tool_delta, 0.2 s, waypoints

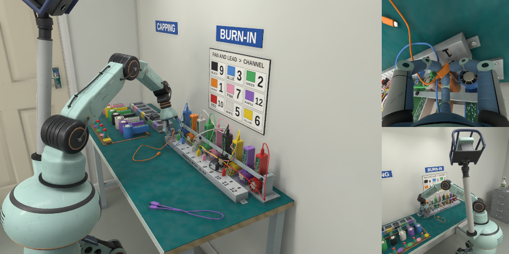R -95 631 1493, 25 94 -23, 54 7 84, 16, tips 0 -17 132, 14 9 131, -12 8 132. Base. Camera 683, 0 37 93, 100 1 0

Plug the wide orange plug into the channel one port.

R500500500500500500485t500504498i497498498m504496497
